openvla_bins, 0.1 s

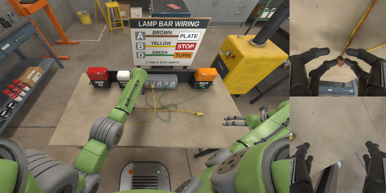R 512 175 604, -2 49 87, 84 48 -25, 126, tips 18 -74 147, 18 74 147, -18 74 147, -18 -74 147. L -123 56 751, -37 64 67, 31 77 -56, 32, tips 18 24 130, 18 -24 130, -18 -7 142, -18 24 148. Base. Head 0 54. Camera 1502, 0 -58 -81

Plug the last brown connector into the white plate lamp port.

128 128 128 128 128 128 255 128 128 128 128 128 128 128 128 128 128 128 128 127 125 127 125 140 145 64 128 128 128 128 128 128 128 128 128 128 128 128 128 128 128 128 128
